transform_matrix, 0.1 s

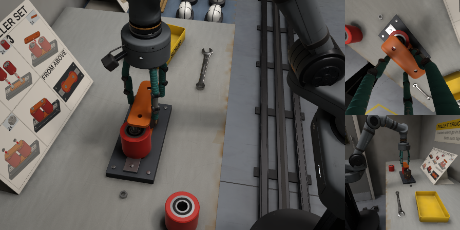R 560 8 153, 0 1 -100, 100 -1 0, 73. Base. Camera 408 599 757, 11 -67 -73, -99 -17 1
matrix: 0.009 1.000 0.002 0.560 1.000 -0.009 0.008 0.008 0.008 0.002 -1.000 0.153; gripper: 0.073
base: 0.000 0.000 0.000

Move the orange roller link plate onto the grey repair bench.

matrix: 0.010 1.000 0.000 0.515 1.000 -0.010 0.008 0.009 0.008 0.000 -1.000 0.166; gripper: 0.062
